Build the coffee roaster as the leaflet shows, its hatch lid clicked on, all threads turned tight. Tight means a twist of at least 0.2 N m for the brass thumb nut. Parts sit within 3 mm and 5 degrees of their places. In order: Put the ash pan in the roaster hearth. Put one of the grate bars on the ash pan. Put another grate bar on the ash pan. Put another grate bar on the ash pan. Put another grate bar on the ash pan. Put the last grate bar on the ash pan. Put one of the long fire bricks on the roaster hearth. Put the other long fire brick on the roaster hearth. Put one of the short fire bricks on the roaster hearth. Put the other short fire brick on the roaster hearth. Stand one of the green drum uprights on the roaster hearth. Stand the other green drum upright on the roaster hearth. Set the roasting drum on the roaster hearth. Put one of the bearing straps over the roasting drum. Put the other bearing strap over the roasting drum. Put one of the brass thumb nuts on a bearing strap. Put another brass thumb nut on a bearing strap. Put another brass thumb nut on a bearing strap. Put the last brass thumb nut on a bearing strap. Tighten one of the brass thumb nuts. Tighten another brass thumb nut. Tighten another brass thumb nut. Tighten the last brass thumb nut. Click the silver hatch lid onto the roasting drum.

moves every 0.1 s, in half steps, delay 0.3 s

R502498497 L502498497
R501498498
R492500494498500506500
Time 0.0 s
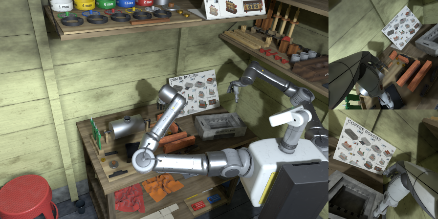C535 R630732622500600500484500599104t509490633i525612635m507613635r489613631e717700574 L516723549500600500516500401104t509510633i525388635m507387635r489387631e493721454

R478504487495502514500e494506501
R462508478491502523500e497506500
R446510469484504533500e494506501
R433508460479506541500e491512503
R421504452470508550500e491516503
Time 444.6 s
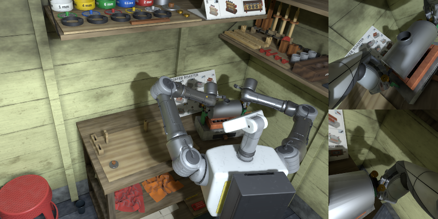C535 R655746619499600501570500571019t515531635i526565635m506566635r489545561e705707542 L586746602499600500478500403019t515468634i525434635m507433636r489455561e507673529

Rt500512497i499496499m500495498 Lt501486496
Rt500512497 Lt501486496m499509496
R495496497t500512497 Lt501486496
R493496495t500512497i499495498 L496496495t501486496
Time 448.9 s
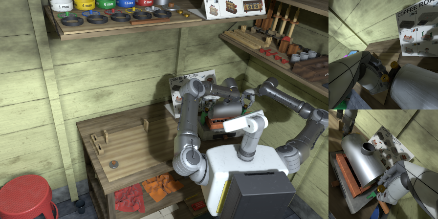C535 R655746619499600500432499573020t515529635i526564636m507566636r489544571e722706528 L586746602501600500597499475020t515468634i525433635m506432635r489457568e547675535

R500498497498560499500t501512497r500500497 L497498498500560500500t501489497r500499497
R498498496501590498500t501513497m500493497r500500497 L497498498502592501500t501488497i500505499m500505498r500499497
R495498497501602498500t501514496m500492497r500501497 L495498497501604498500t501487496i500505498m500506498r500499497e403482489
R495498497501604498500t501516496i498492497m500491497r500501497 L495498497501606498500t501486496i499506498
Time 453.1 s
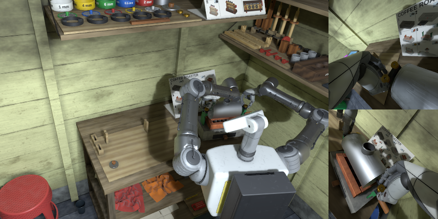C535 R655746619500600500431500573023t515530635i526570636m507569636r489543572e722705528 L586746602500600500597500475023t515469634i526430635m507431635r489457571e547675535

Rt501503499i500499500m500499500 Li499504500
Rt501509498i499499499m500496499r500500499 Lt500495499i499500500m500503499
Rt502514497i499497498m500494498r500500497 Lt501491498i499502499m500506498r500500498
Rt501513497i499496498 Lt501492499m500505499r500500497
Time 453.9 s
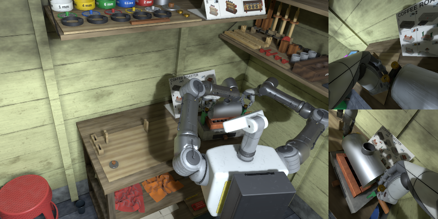C535 R655746619500600500433500574019t515530634i526564635m507566635r489544569e722705528 L586746602500600500596500473020t515470634i526433635m507433635r489456569e547675535

R494498498503604500500t501514496i499493498m499492497r500501497 L497498498501606498500t500488497i499507498m499504498r500499497e399494488
R494498498501604498500t501514496r500501497 L498498496501606498500t500487496m499505498r500499497
R498498496501604498500t501514496r500501497e432498555 L501498496501606498500t500487497i499508498r500499497
R498498496501604498500t501514496m500492497r500501497 L500498497500606497500t500487496i499510497m500506498r500499497
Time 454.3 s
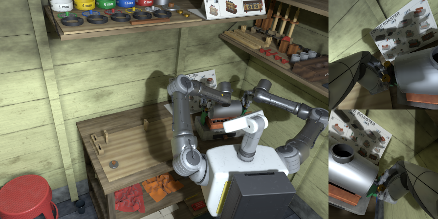C535 R655746619500600499495501600018t515531634i526564635m507567635r489544565e721705529 L586746602500600500558500418018t515468634i525433635m507435635r489456565e531670533

R498496496500582497500t501514496 L498496496501584498500t500488497e435522489
R498496496500540497500t501514496r500501498 L498496496502540497500t500488496r500499498
Rt501514496r500501499 Lt500488496i499509497m500505498r500499499
Rt501514496 Lt499490498i499508498m500504499
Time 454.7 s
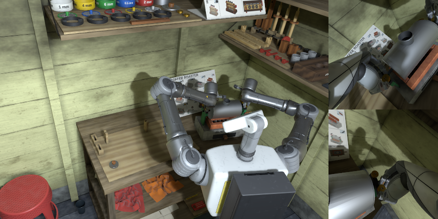C535 R655746619500600501569500572018t515531634i526564635m507567635r489545561e706705541 L586746602499600500479500402018t516468634i526433635m506435635r489455561e507673529

Rt501514496r500501500 Lt499492498i499507498m500503499r500499500
R495496497498498499500t500508498i499496499m500496498 Lt499495499i499504499m500502499
R496496495498496499500t500501500i500499500m500499500r500499500 L497498498500496500500t500499500i500500499m500500499r500501500
R498496496499474502500t500499500i500501500m500501500r500499500 L498498496500474500500t500500499i500499500r500501500
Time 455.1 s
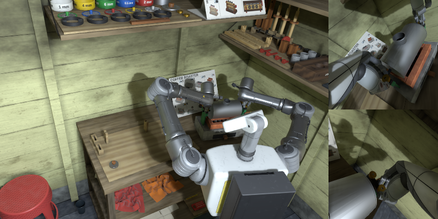C535 R655746619500600501572499569018t515531634i526564635m507567635r489546560e704705542 L586746602500600501475501403018t515469634i526433635m507435635r489454560e506673528

R500498497499436502500 L501498496498436499500i500499500m500499500e550490513
R501498496500410500500t500499500i500501500m500501500 L501498496500408500500t500501499i500499500
R503498495502400501500i500501500m500501500 L502498497499398502500t500501500i500499500m500499500e599486518
R501498496500396503500t499497500i500503500m500504500 L501498498499396502500t500503500i500497499m500498499
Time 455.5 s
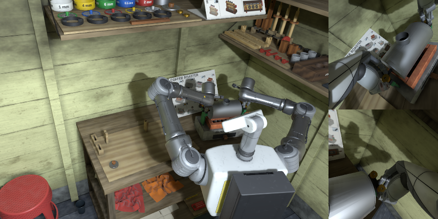C535 R654746619500600500561500579021t515530634i526565635m507568636r489546560e706705541 L586746602501600500489500401021t515470634i526432635m507434635r489454560e507673529

R500498497499398502500t500498500i500503499m500503500e541498463 L498498499500398503500t500502500
R497498498502398501500 L497498498500398503500t500501500i500498500
R497496498502398501500t500501500m500502500r500500502 L495498497499396502500t500499500i500498500m500498500r500501502
R498496499500418503500i499503500r500499506 L498500496499416502500t500499501i500499501m500497501r500501506e591534510
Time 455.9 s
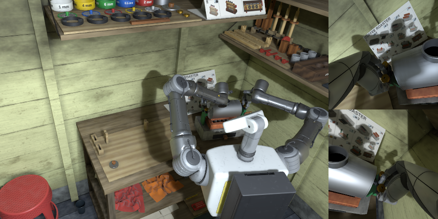C535 R655746618501600499482501598027t515527634i527569635m507571635r489546560e721705529 L586746602501600500567499426026t515472633i526429635m507431634r489454560e531670533

R497496500500458503500 L499498494500456503500m500497501r500503507
Rr500499506 Lr500502507
Rr500499505 Lr500501505
Rr500499505 Lr500499504
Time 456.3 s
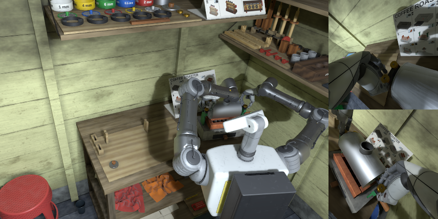C535 R655746619500600500433500574028t515528634i526571635m507573635r489545564e722704528 L586746602501600500596499473027t515471634i526427635m507429635r489456564e545674535

R500498497 L498500499
Rt500502500m500498500 Lt500498500i500503500m500501500
Rt501505500i500497501m500495500 Lt501495500i500506500m500505500
Rt501505500m500495500 Lt501495500i500506500
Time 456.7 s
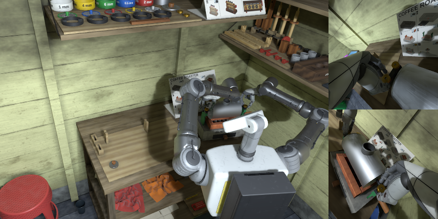C535 R654746618500600500432500573029t515528634i526573635m507573635r489544571e722705528 L586746601500600501597500475028t515471634i526427636m507427635r489456571e548674534

Rt501505500i500496500m500495500 Lt500500499i500507500m500505500
Rt500499500i500494500m500495500 Lt500501500i499502500m500505500
Ri500493500m500499500 Li499501499m500505500
Rt500503499i500499499m500498499 Lm500505500
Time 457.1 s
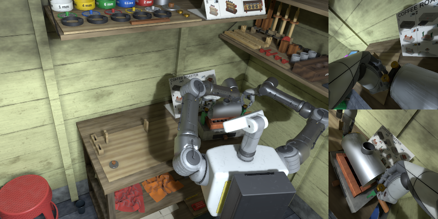C535 R655746618500600500432500573022t515531635i526570636m507569636r489544571e722705528 L586746602500600501597500475021t515469635i526432636m507432635r489456571e548674535

Rt501511498i499499499m500497498r500500499 Lt501494499i500506499m500501499
Rt502515497i499498499m500495498r500500497 Lt501489497i499508498m500502498r500500497
Rt502514497i499497499 Lt501489498
R497498498500504500500t501512497i499496499m500494498r500500497 L500498497500504500500t501489497i499508498m500504498r500500497
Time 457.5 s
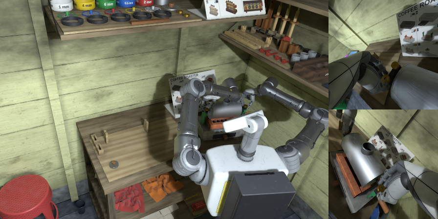C535 R655746619500600500432500573021t515530635i526567635m507567636r489544571e722705528 L586746602500600501597500475020t515471635i526433636m507436636r489456571e547674535

R498498499500538500500t501511497r500500497 L498498499500540500500t501490497i499508498r500500497
R500498497500580500500t501512497r500500497 L497496498500582500500t501490497r500500497
R495498497500600500500t501514496i499495498m499493497r500500497 L495498497500602500500t501488497r500500497e405478490
R492498497501604498500t501515496i499494498m499492497r500501497 L495498497500606497500t501487496i498509497m500504498r500499497
